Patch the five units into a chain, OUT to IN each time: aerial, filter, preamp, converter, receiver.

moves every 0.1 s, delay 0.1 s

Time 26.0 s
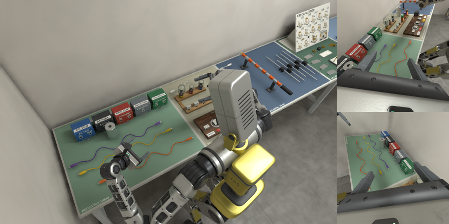C552 R540714452412547503485465592110e622747476 L470730379541548578572536441086e480752294

L485505536509492515500
L484504536509491515500
L484504536509492516500
L484504537509492516500
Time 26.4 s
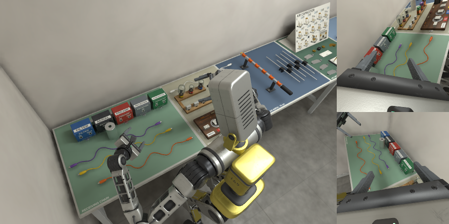C552 R540714453412547503485465592110e622747476 L464732395521545587568557454086e478751296

L485504537509492515500
L485504536509492515500
L484504535509492516500
L484503535509491516500
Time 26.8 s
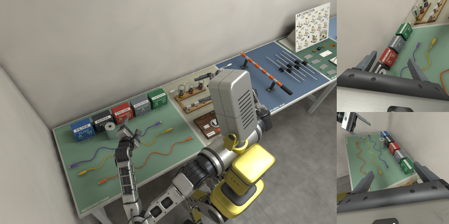C552 R540714453412547503485465592110e622747476 L457734411501536593557577470086e474750299

L485503535509491515500
L486503535509492515500
L485503535508492515500
L485503535508492515500
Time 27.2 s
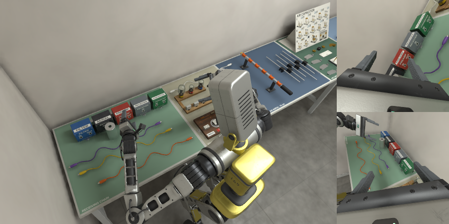C552 R540714453412547503485465592110e622747476 L450735426483522596540591487086e472755309

L486503535509492515500
L486503534509492515500
L488502531507493514500
L490502525505494515500
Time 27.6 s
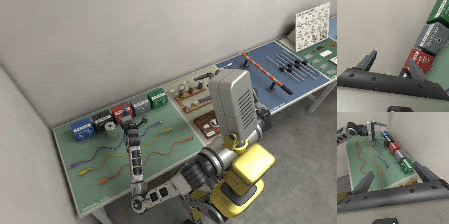C552 R540714453412547503485465592110e622747476 L444736440469504595519598502086e476768326

L494501514496496527500
L498501504487497540500
L499499499483497547500e481478486
L500501500481498549500
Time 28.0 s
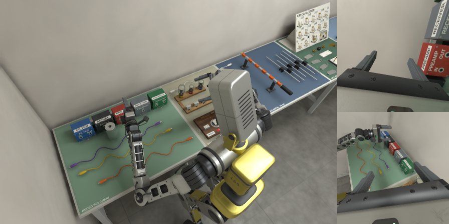C552 R540714453412547503485465592110e622747476 L441736447464495593478598497086e476769332

L500500500481498549500
L500500500482498548500
L500500500482498548500
L500500500481497549500
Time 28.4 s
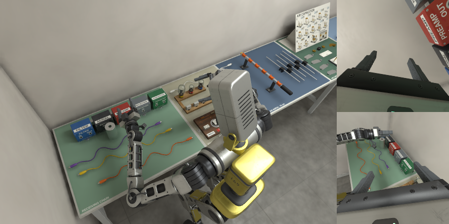C552 R540714453412547503485465592110e622747476 L442736447464495593420554472086e469759327

L500500500482497549500
L500500500482498548500e489477495
L500500500481498548500
L500500499481497548500
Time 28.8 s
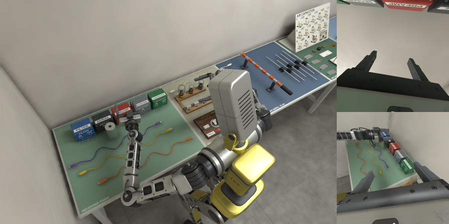C552 R540714453412547503485465592110e622747476 L442737447464495593409478464086e464750325

L500500500482498548500
L500500500482498549500
L500500500482498549500
L500500500482497548500
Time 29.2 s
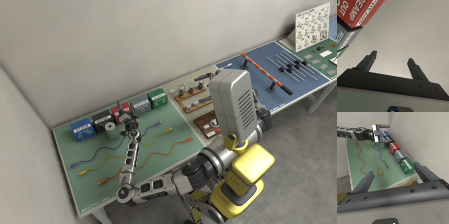C552 R540714453412547503485465592110e623747476 L441737447464495593452415477086e460741324

L500500500481497548500e494480501
L500500500481498549500
L500499500482498549500
L500500500483498545500
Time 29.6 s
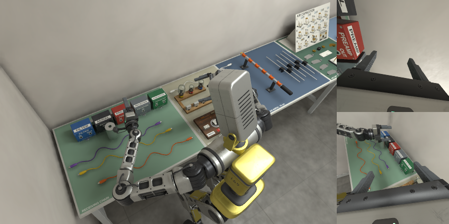C552 R540714453412547503485465592110e622747476 L442736447464495593523403504086e458734324

L500500500489498528500
L500500500496499510500
hold
hold
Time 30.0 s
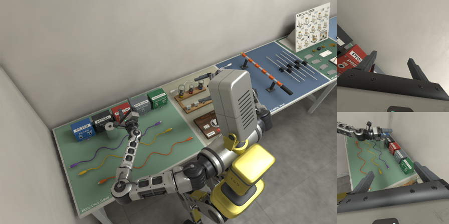C552 R540714453412547503485465592110e622747476 L441736447464496593561423520086e457730324

L486495499499506503500
L472491497496511507500
L466490494494512508500
L466492493493512508500
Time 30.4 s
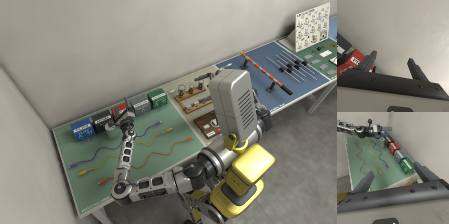C552 R540714453412547503485465592110e622747476 L436734447472496596566427517086e458730322

L466495491491511509500
L467498488490511510500
L471500486489510511500
L477505485487508511500
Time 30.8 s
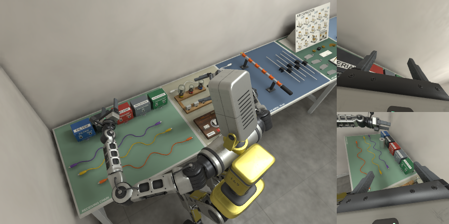C552 R540714453412547503485465592110e622747476 L421732443488506599578439513086e458734323

L483509484486505511500
L489514482485502511500
L495518481485499511500
L501521481485497511500
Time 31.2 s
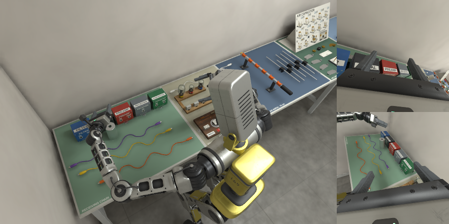C552 R540714453412547503485465592110e622747476 L413736435494525597588456517086e457730323

L506524481486495511500
L510525481486494510500
L514527481486492510500
L517528481486491510500
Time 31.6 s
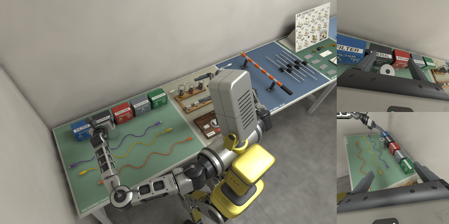C552 R540714453412547503485465592110e622747476 L415746427482543588592475531086e459724315

L518526482488491508500
L516522485490492507500
L513518488493493506500
L510513491495494504500
